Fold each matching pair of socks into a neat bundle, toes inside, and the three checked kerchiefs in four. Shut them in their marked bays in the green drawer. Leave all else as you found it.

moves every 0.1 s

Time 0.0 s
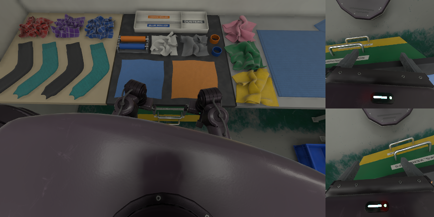C568 R543666306500600500403500524110e558622217 L476668315500600500403500524110e436619234 E513568

R500499499 L500499499
E510495
E535484
E568468
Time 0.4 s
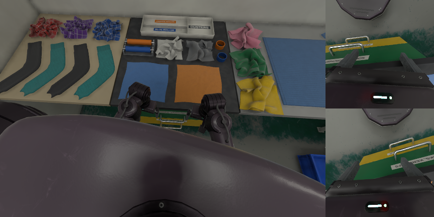C566 R549667302500600500405500532110e556622212 L482669316500600500405500531110e436619238 E518566

E598454
E614446
E614446
E596455
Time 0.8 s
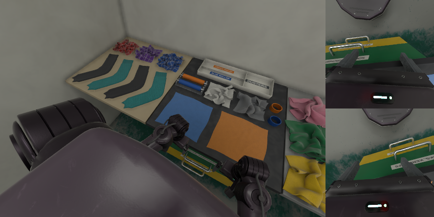C553 R573670269500600500430500571110e539626186 L521672312500600500430500571110e444623264 E545553

E563471
hold
hold
hold
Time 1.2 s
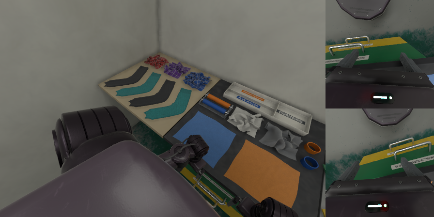C549 R578671256500600500442500581110e531627179 L533673307500600500442500581110e450624272 E554549

hold
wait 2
R501494499502506498460 L499493501502494498460
R502488499505511497460 L498487503503487496460
R502485498506513497460 L497484503504485495460
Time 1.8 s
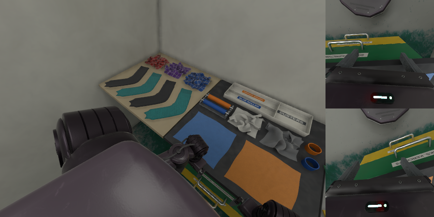C549 R579669256502600503449498586103e531627177 L533671308503600502435500576110e448624272 E554549

R503485498505513497460 L497483502504485495500
R503485499505513497460 L498484503504485495460
R503486499505513497469 L498485504503485495471
R505489498505513498500 L497488506502485496500
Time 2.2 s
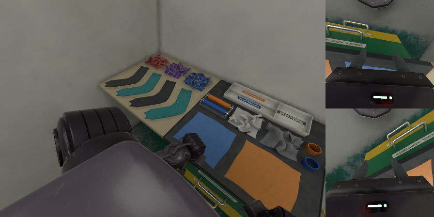C549 R580663255508599510467493594055e532626173 L532664310509599509419502559070e442622277 E554549

R507492497506513499500 L496491509500485497500
R507494497507513500500 L496492510499485497500
R506494498507513500500 L496492510499485497500
R507493498506513500500 L496492510499485497500
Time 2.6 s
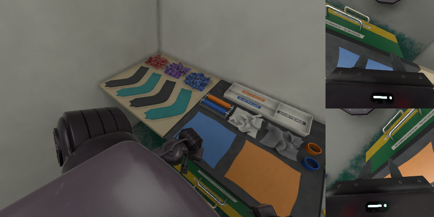C549 R583660255511598518487484598044e528626172 L531660314511599511408506538056e441621277 E554549

R507494497506513500500 L496492510499485497500
R507494497506513500500 L496492510500485497500
R507494497506513500500 L496492510500485497500
R507493497506512500500 L496492510499485496500
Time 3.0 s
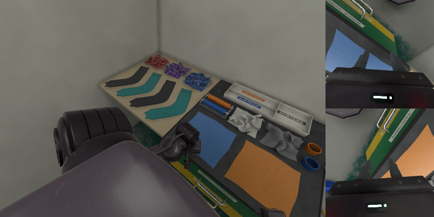C549 R587657254515596524506475597044e524625171 L529657319513598513402511516056e442621277 E554549

R507493497507513500500 L497492510499485496500
R507494497507513500500 L497492510499485497500
R507493497506513500500 L496492510499485497500
R507493497506513500500 L496492510499485497500
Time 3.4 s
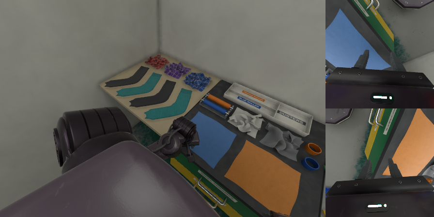C549 R590654253520593530525466591044e520624172 L528654324516598514402517493056e443622276 E554549

R507494497506513500500 L496492510500485497500
R508494497507513500500 L496492510500485497500
R508493497507513500500 L496492510499485497500
R507493497506513500500 L496492510499485497500
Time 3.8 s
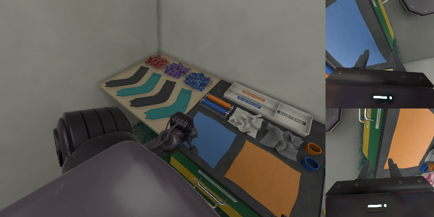C549 R594652251526590534542457580044e515623174 L526650328516597516407521470056e443622278 E554549

R508493496506512500500 L496492510499485497500
R508493496506512500500 L496492510499485497500
R507494497506512500500 L496493509499486497500
R504497497504508500500 L498495505500492498500
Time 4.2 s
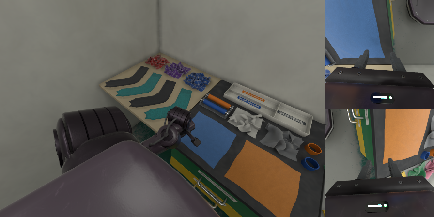C549 R597649250533587537556451566044e512623176 L525647333517597518417524450056e444623280 E554549

R501499498
hold
hold
hold
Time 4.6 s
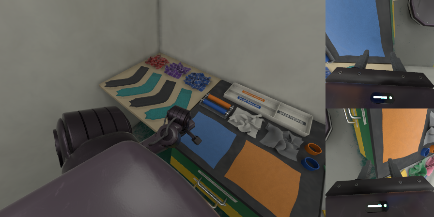C549 R598649250534587537558450564044e512622176 L525647333517597519418525448056e444623280 E554549

hold
R499499499 L499499499
hold
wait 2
B500502500
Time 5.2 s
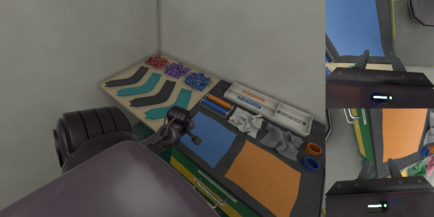C549 R598649250534587537558450564044e512622176 L525647333517597519418525448056e444622280 E554549

B501506501
B501512503
B502520505
B502527506
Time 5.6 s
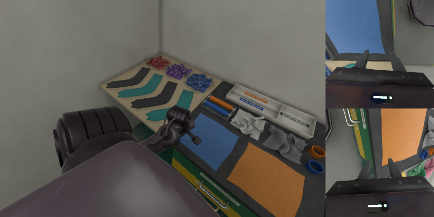C549 R597649250533586537558450564044e511623177 L524647334517597519418525448056e443623281 E554549

B503533507
B504538508
B504543509
B504548511
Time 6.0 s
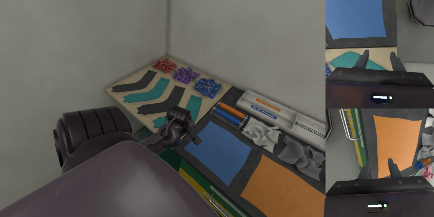C549 R597649250534587537558450564044e511622176 L525647334517597519418525448056e443622281 E554549

B504553512
B505557513
L498500500 B505560513
R499499500 B505563513
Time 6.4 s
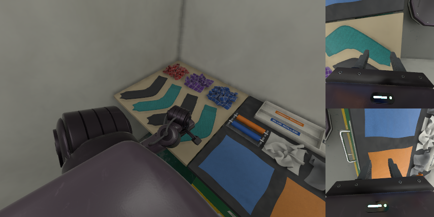C549 R597649250534587537558450564044e512622176 L525647333517597519418525448056e444622280 E554549

B505565514
B506566515
B506566515
B506566514
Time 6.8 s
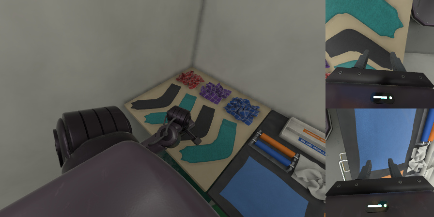C549 R598648250534587537558450564044e512622176 L525647333517597519418525448056e444622280 E554549

B505565514
B505564514
B505562514
B505558513
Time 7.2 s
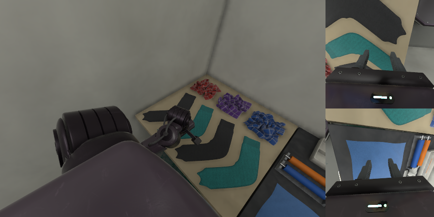C549 R598648250534587537558450564044e512622175 L525647333517597519418525448056e444622280 E554549

B505555512
B505551511
B504546510
B503541509
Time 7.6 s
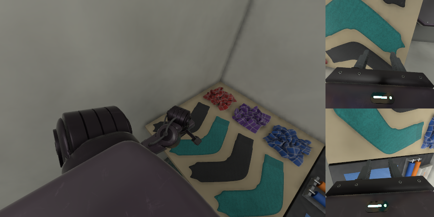C549 R598648250534587537558450564044e512622175 L525647333517597519418525448056e444622279 E554549

B503536508
B503530506
B502523505
B501517504
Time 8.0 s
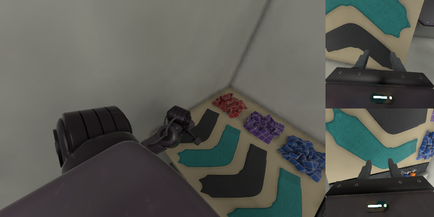C549 R598648249534587537558450564044e512622175 L525647333517597519418525448056e444622279 E554549

B501510502
hold
hold
hold
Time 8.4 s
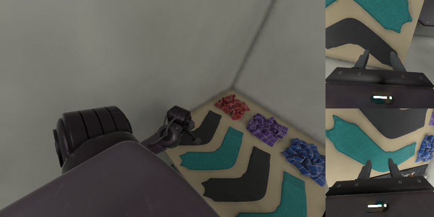C549 R598648250534587537558450564044e512622176 L525647333517597519418525448056e444622280 E554549

hold
hold
E497499
E481499
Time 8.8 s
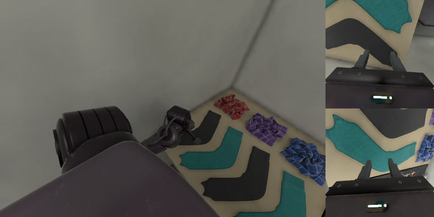C549 R597648250534587537558450565044e512622176 L524647333517597519418525448056e444622280 E554549

E452497
E417496
E388494
E370493
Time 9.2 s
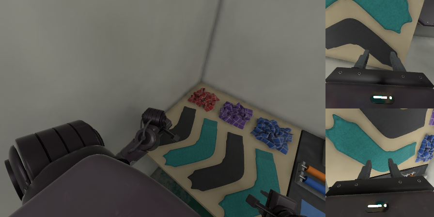C548 R588649277521587545536450578044e528623181 L494647336511597523437525426056e432623261 E537548

E366493
E377493
E402495
E438497
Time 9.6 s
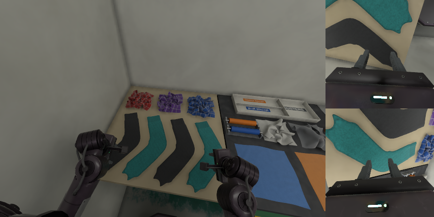C546 R552649316495587550491450586044e550623202 L441648317497597526484525404056e427623221 E506546

hold
hold
hold
hold
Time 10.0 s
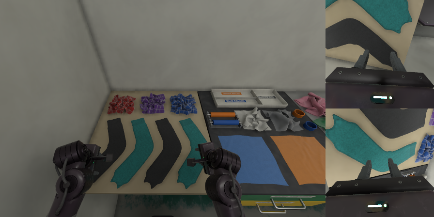C546 R542649320489587549481450584044e553623208 L432648310495597525494525403056e428623213 E500546

hold
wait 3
Re504499496
hold
Re505499496
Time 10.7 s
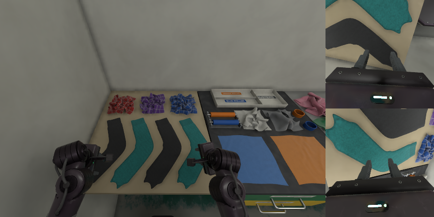C546 R542649321489587549481450584044e554623207 L432648310495597525494525403056e428623213 E500546

hold
hold
Re502500501
hold
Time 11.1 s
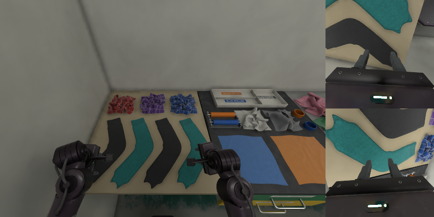C546 R542649320490587549481450585044e556623206 L432648310495597525494525403056e428623213 E500546

Re503502505
hold
Re502503508
Re503504510
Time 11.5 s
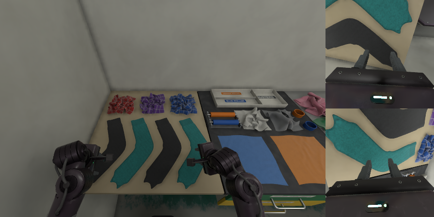C546 R542649321490586549481450584044e559624208 L432648310495597525494525403056e428623213 E500546

Re505504511
Re504504512
R501500499500500500492e505503512
R513500492500502500500e499500499
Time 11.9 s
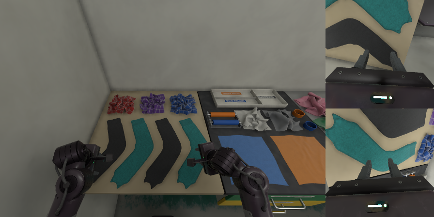C546 R543649320490586549482450584044e562625213 L432648309495597525494525403056e428623213 E500546

R529500481501504501500e486494482
R537501474501505501500e474491475
R540501474501506500500e470491481
R540501475501506499500e475492489
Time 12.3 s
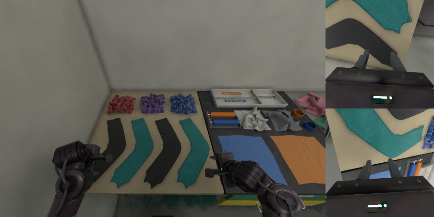C546 R559650310493585551489448585044e553622204 L432648310495597525495525403056e428623213 E500546

R540501475500506499500e501493487
R541501474500506500500e530488476
R541501474501506500500e532483472
R541501474501505500500e516484475
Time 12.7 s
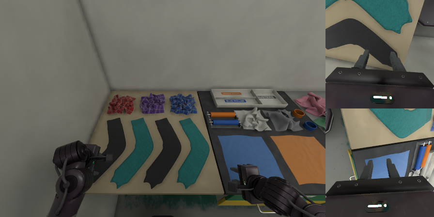C546 R577650299498585552496448585036e559617194 L432648310494597525494525403056e428623213 E500546

R540501475501505500500
R539506477501504500500
R540514480501502500500
R541518481
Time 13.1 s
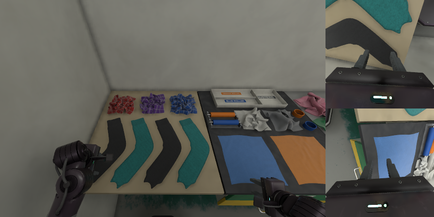C546 R595655289500584554500446584036e561612188 L432648310495597525494525403056e428623213 E500546

R541519482502500500500
R541518482
R541518481501500499500
R541518481501500499500
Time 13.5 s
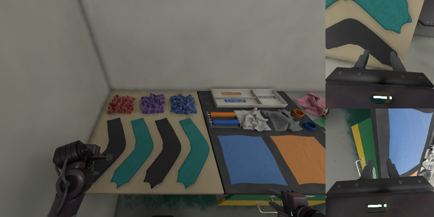C546 R613663281500583556500444583036e565610186 L432648310494597525494525403056e428623213 E500546

R541519481
R540519482502501500500
R540518483
R537520486
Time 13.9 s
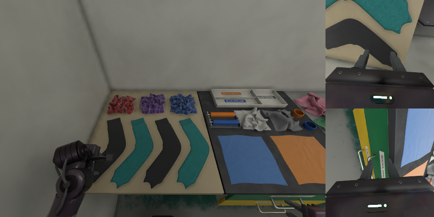C546 R630672274500582557500443582036e572609187 L432648310494597525494525403056e428623213 E500546

R531524492
R528526497
R527525498
R527526497
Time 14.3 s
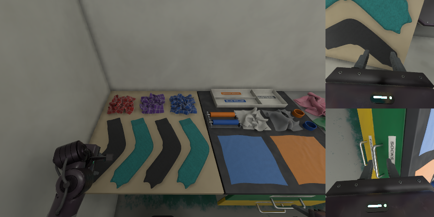C546 R643683272500582557500443582036e581610192 L432648310494597525494525403056e428623213 E500546

R527525497
R519517498
hold
R500500499
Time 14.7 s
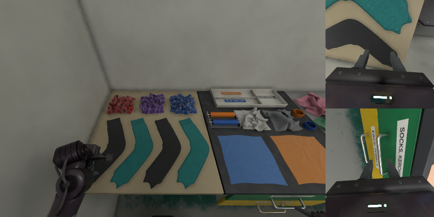C546 R650690272500582557500443582036e588610197 L432648310494597525494525403056e427623213 E500546

hold
hold
R499507505
R499519513
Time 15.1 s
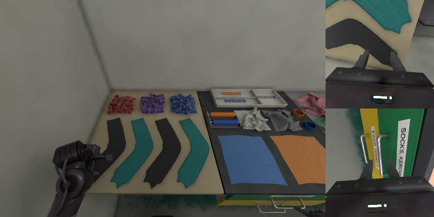C546 R650692273500582557500443582036e588611198 L432648310494597525494525403056e428623213 E500546

R500526518
R500526519
R499518513
hold
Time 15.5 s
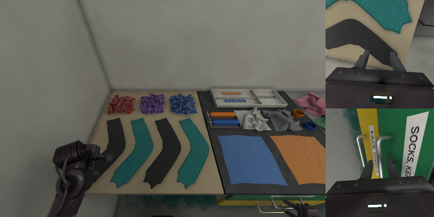C546 R650702280500582557500443582036e591614206 L432648310494597525494525403056e427623213 E500546

hold
R499499498
hold
R500499500500500500464
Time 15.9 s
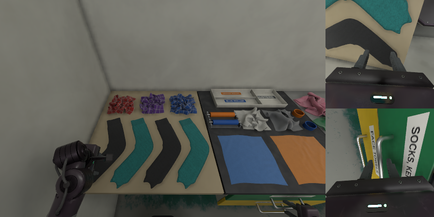C546 R650702280500582557500443582036e591614206 L432648310494597525494525403056e428623213 E500546

hold
R499499499
hold
hold
